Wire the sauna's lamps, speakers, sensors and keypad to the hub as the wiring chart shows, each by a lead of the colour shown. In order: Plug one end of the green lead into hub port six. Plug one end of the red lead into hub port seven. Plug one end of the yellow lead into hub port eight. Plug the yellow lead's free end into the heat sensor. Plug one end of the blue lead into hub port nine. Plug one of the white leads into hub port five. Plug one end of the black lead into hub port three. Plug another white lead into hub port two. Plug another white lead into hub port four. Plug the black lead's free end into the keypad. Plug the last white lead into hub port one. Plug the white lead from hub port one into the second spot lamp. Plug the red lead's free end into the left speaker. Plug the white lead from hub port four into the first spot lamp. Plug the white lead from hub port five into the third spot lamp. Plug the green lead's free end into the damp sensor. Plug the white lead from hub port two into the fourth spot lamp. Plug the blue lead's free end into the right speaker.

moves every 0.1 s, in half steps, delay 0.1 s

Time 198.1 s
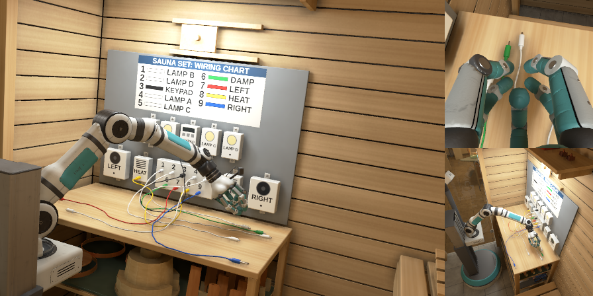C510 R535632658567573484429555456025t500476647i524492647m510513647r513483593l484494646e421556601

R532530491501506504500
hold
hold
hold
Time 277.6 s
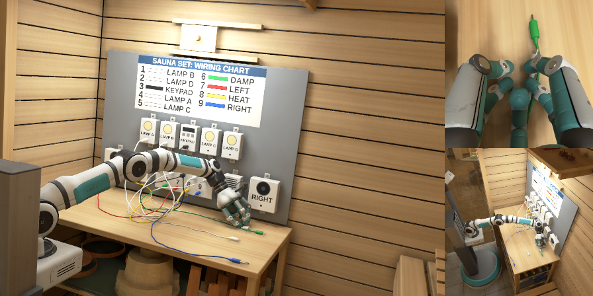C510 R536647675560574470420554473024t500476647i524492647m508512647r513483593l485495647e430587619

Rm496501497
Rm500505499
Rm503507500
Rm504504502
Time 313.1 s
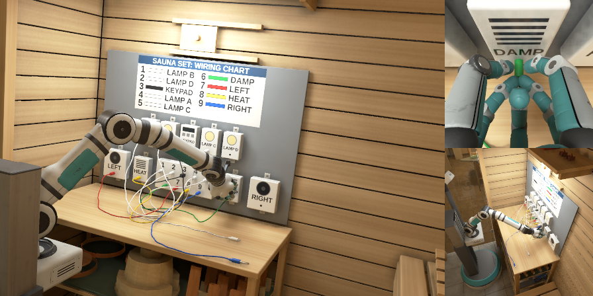C510 R518626693529562573536563431019t500476647i524492647m505504646r513483593l494498645e422551592

Rm505506501l493497501
hold
Rm505506501l493497501
Rm504506501l493498501
Rm502504500l496499500
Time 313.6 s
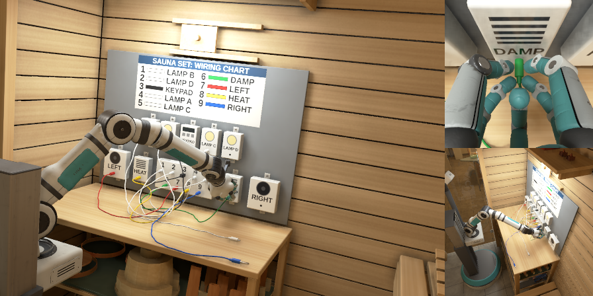C510 R518627693529562573536563431023t500476647i524492647m509510646r513483593l488496646e422551592

Rm500502500
Rm499501500l499500501
hold
hold
R496486485
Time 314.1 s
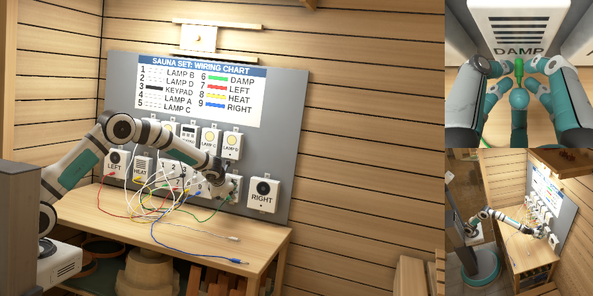C510 R518627693529562573536563431025t500476647i524492647m510513646r513483593l484495647e422551592

R493474470500502500500
R497464453502512499500
R506462442506520498500
R516468445509526498500
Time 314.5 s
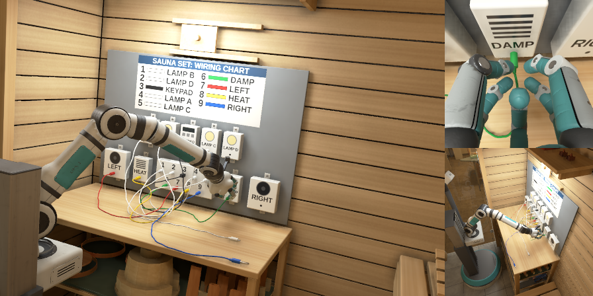C510 R519620683535561571531565430025t500476647i524492647m509513646r513483593l484495647e417545586

R522480455510530499500
R526486462510532499500
R526490465509534498500
R526492465509534498500
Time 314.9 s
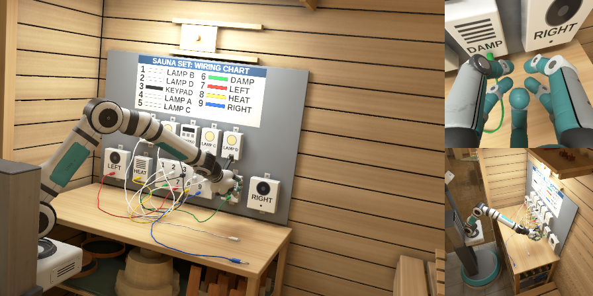C510 R526616674554555564512570430025t500476647i524492647m509513646r513483593l484495647e413542583

R524492467509534498500
R520496465507534499500
R517498465506534500500
R513500463506536500500
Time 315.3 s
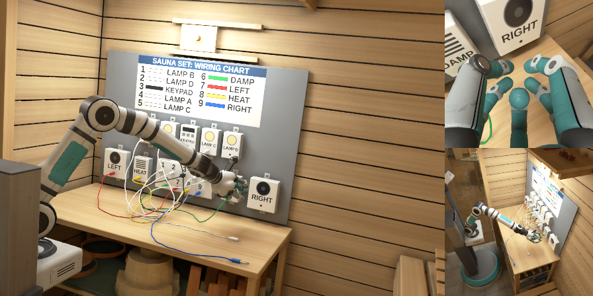C510 R530616667568552553496574433025t500476647i524492647m509513646r513483593l484495647e411541582

R510502463504536502500
R505506462503534503500
R500508460501534504500
R493510461501534507500
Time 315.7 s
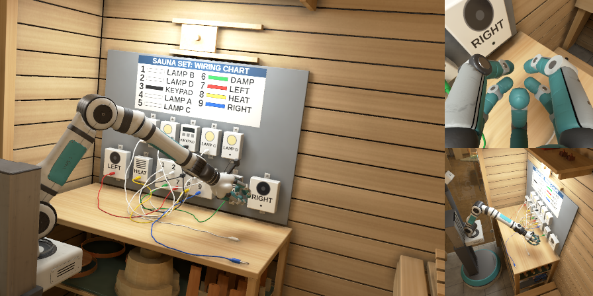C510 R532617657579553532475575439025t500476647i524492647m509513646r513483593l484495647e409540583

R487514463501534507500
R482518466499534508500
R477520470498534510500
R471520475496534511500
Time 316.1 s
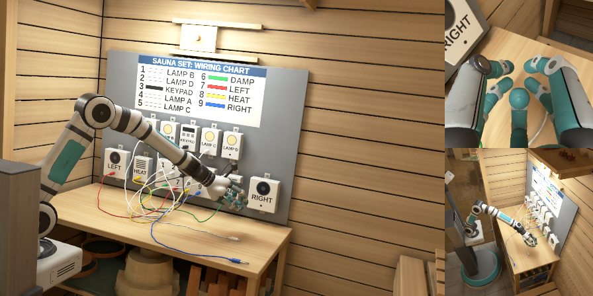C510 R528622649580558511455572448025t500476647i524492647m509513646r513483593l484495647e407539584

R466524479498534513500
R463526484496532514500
R460526487494530515500
R457528489496530517500
